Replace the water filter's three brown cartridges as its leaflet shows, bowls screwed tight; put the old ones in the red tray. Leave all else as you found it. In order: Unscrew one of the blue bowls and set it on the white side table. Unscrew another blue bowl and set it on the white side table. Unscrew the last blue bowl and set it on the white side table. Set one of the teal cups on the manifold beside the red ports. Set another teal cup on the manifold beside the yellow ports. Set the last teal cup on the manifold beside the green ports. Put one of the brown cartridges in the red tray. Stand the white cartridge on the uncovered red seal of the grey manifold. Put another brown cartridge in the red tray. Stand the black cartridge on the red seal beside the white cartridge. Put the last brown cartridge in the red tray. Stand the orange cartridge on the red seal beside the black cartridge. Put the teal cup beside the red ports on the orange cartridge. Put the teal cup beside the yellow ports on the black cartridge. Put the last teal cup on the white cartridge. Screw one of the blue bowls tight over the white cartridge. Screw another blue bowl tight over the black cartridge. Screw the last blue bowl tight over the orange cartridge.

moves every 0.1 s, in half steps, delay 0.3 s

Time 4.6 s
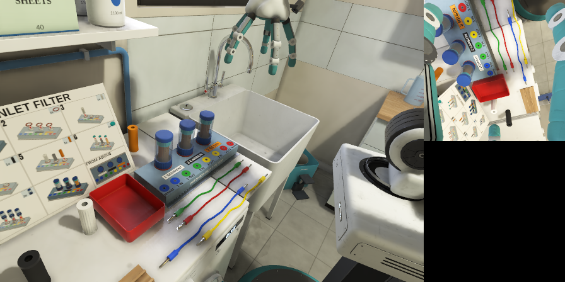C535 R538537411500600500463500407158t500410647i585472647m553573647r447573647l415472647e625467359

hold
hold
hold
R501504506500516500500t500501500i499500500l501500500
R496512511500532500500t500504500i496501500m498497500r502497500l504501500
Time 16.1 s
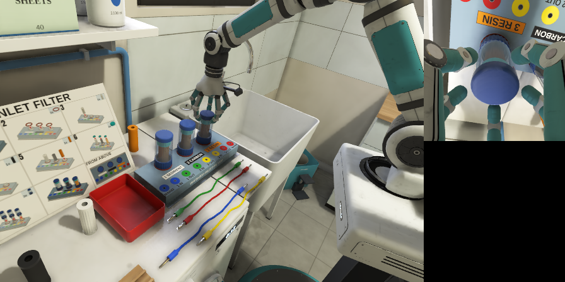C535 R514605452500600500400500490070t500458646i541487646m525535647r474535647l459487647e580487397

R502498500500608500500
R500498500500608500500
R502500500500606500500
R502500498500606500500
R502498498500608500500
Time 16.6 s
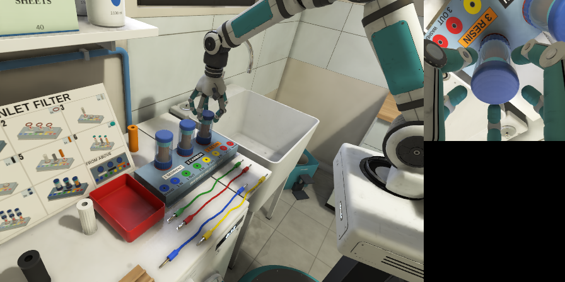C535 R514605452500600500438500578070t500458646i541487646m525535647r474535647l459487647e580487397

R502498498500608500500
R502498500502606500500
R502498500502606500500
R502498498500606500500
R502498498500608500500
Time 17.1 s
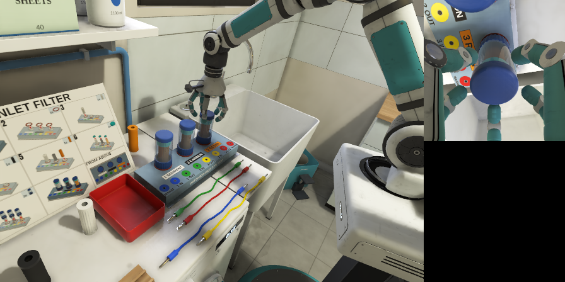C535 R514605452500600500532500595070t500458646i541487646m525535647r474535647l459487647e580487397

R502498500500608500500
R502498500500606500500i499500500m499499500r501499500l501500500
R502498500500606500500t500503500i496501500m497496500r503496500l505501500
R502498500502604500500t500507500i493502500m495493500r505494500l508503500
R502498498502544500500t500510500i490503500m494491500r506492500l510503500
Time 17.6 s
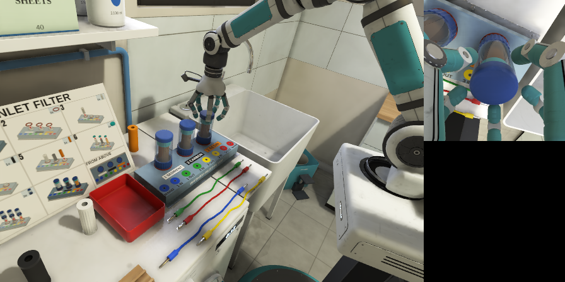C535 R514605452501600500597500525070t500458646i541487646m525535647r474535647l459487647e580487397

R502498498500460500500t500509501i491503500m497496500r503496500l505502500
R502498498500408500500t500504501i495502500m497495500r503496500l505502500
R502498500500394500500t500501500i499500500m498497499r502498499l503502499
R502498498500392500500t500513494i483505492m488483491r513483491l520507491
R502498500500392500500t500523487i469510482m480472481r520472481l533511481
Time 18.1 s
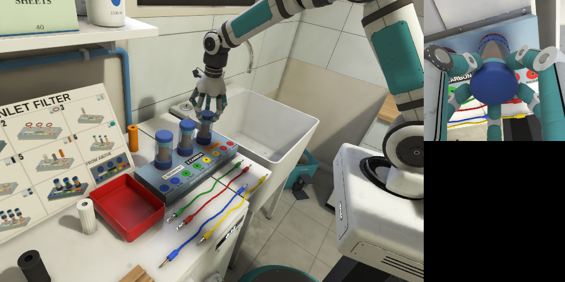C535 R514605452500600500598500478053t500466647i532489647m520528647r479528647l467488647e580487397

R502498500500392500500t500524487i468511481m479471480r521471481l534512480
R504496501500392500500t500525487i467511480m478471479r521471480l534513480
R504496501500392500500t500528484i463512475m476467474r524467475l538515475
R504496501500392500500t500529484i462512475m475467473r524467474l538515474
R504496501500394500500
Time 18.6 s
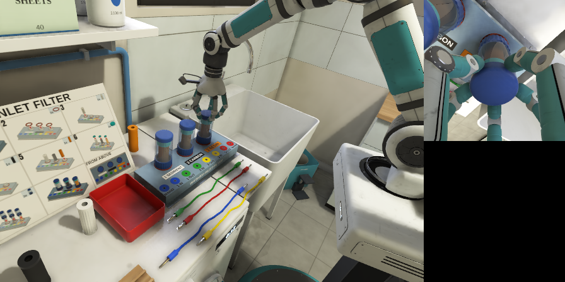C535 R514605452500600500572500569048t500468646i530490646m519526646r481526646l469489646e580487396

R502496500500394500500r523467475l538514475
R502496500500392500500
R502496502498392500500
R502496502498392500500
R502496502500392502500
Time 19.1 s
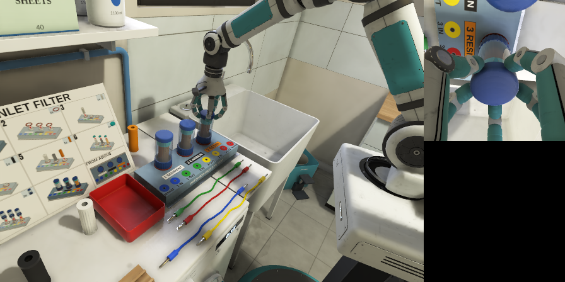C535 R514605452500600501491499600048t500468646i530490646m519526646r482527646l470489646e580487396

R504496501500392502500
R502496500500394500500
R502496502500394500500t500528484i463513475m475467474r522466475l537514476
R502496502500392500500
R502496502500392500500
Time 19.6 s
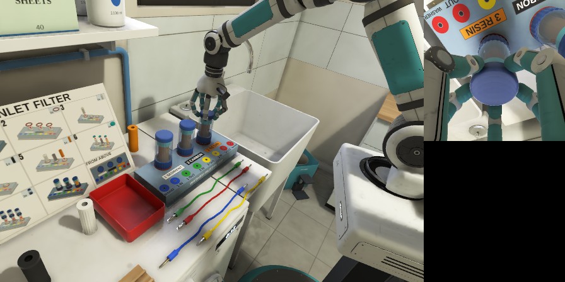C535 R514604452500600500407500538048t500468646i530490646m519526646r482527646l470489646e580487396

R502496500500392500500
R502496500500394500500m475467473l538514475
R502496500500394500500
R502496500500392500500
R502496500500392500500t500515493i479507490m486481489r512481490l521508490
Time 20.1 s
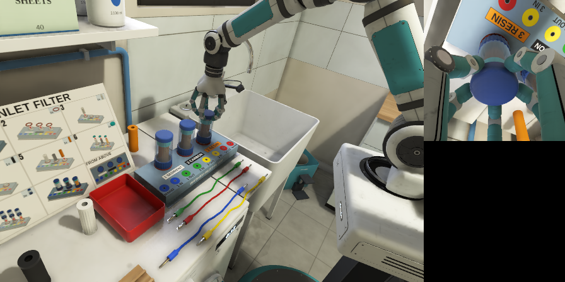C535 R514604452500600500418500443048t500468646i530490646m519526646r481527646l470489646e580487396

R502496500500392500500t500500501i499500500m500499500r501500500l501500500
R502496500500392500500t500499500i501500500m501500500r500501500l499500500
R502496500500392500500
R502498500500410500500t500500499m500500499r500500499
R502498500500450500500t500499499i500500499l500500499
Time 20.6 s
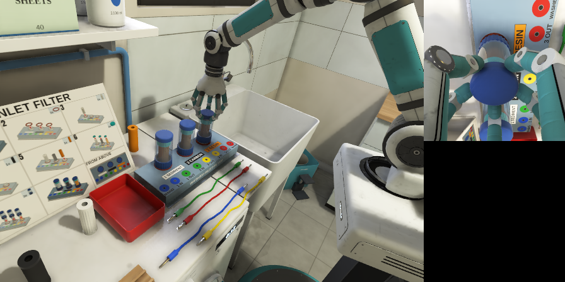C535 R514604452500600500503500400050t500467646i531490646m520527646r481527646l469489646e580487397

Rt500495500i504498500m503503500r498503500l496499500
Rt500491500i509496500m506507500r495506500l491498500
Rt500493500r495506500
Rt500496500i505498500m503504500r497504500l495499500
Rr499501500
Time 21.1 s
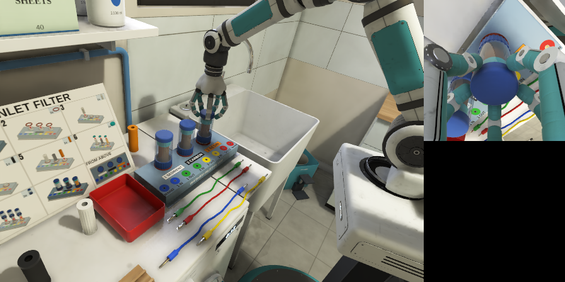C535 R514604452500600499560499420056t500464646i533490646m521529646r479530646l466488646e580487397

R502502498t500499501
hold
hold
R502498498
hold
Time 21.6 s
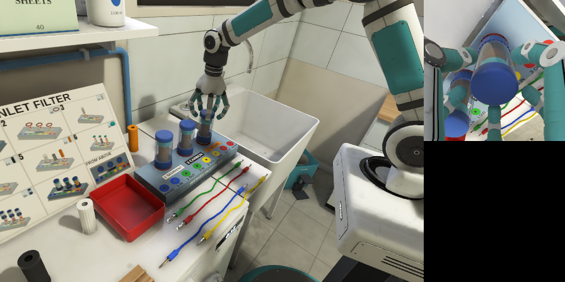C535 R514604452500600500560500420070t500457646i541487646m526535646r475535646l459486646e580487397

R502498498500502500500
R502498500500534500500
R502498500500576500500
R502498500500600500500
R502498498500604500500
R502498498500604500500
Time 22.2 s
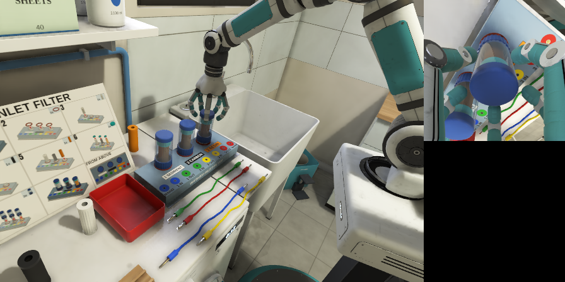C535 R514604452500600499545499411070t500457647i541487646m526535646r475535646l459486646e580487397

R502498498500606500500
R502498500500606498500
R502498500500604498500
R502500500500604500500
R502500498500606500500
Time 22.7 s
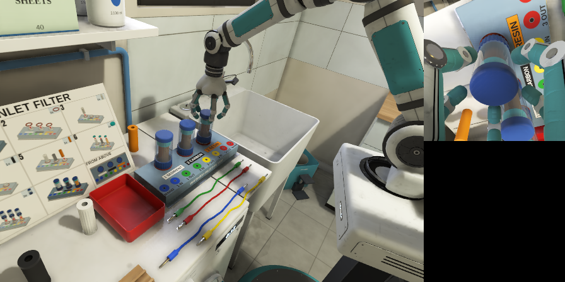C535 R514604452500600500452499412070t500457647i541487646m526535646r475535646l459486646e580487397

R502498498500606500500
R502498500500604500500
R502498500500604500500
R502498500500604500500
R502498498500604500500
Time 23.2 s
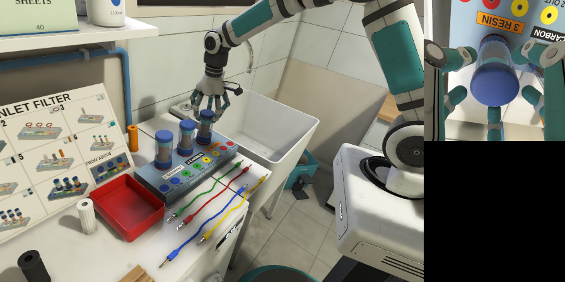C535 R514604452500600500400500490070t500457647i541487646m526535646r475535646l459486646e580487397

R502498498500606500500
R502498498500606500500
R502498500500604500500
R502498500500604500500
R502498500500606500500
